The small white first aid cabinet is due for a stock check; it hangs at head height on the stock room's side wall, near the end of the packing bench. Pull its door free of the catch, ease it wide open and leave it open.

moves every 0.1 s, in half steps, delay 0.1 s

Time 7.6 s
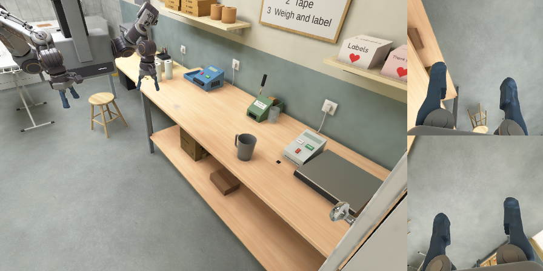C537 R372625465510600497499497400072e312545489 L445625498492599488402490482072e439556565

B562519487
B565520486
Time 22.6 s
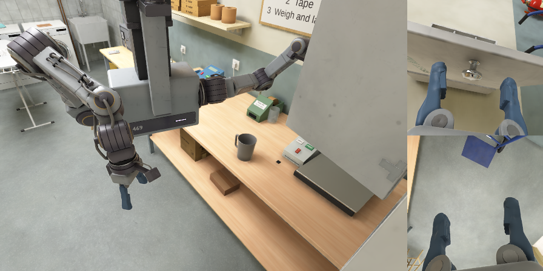C537 R464625350509600495476497403072e412545386 L593571428465500406500600500072e571607496

L507498595500468500500e430506568
L506498567500474500500e446504550
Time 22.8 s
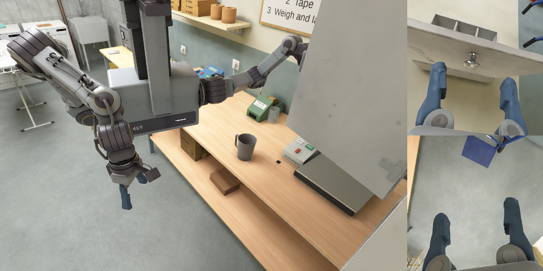C537 R464625350509600495476497403072e412545386 L593571438475500403500600500072e565608504

L504500540
L502500519
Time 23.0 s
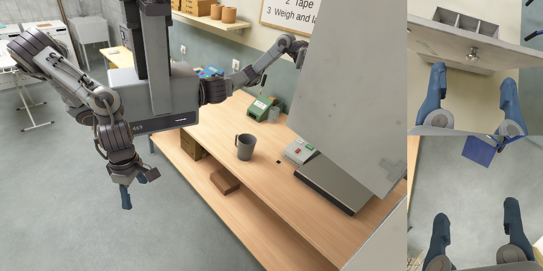C537 R464625350509600495476497403072e412545386 L594571443482500402500600500072e560608509

hold
hold
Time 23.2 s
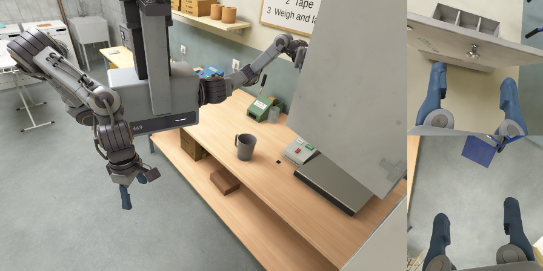C537 R464625350509600495476497403072e412545386 L594571444484500401500600500072e558608510

hold
hold
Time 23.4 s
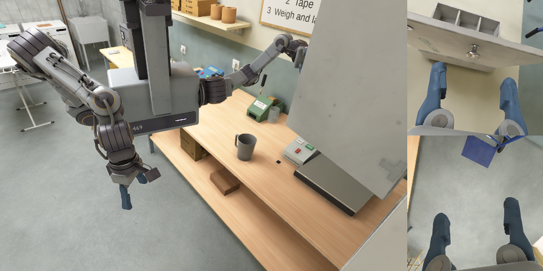C537 R464625350509600495476497403072e412545386 L594571445484500401500600500072e558608510

hold
hold
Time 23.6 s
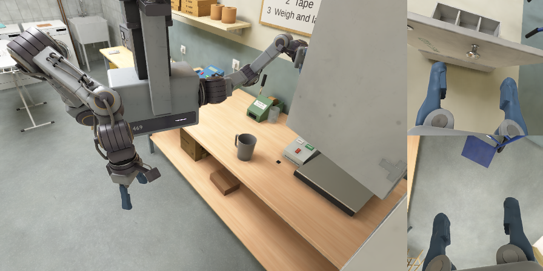C537 R464625350509600495476497403072e412545386 L594571445484500401500600500072e558608510

hold
hold
